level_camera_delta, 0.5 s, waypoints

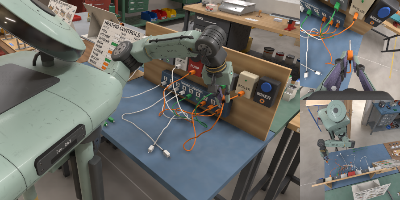R 278 445 761, 39 88 26, 86 -25 -45, 14. Base. Camera 1558, 3 52 85, 100 -5 0

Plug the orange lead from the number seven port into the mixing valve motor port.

R631541540497540524486
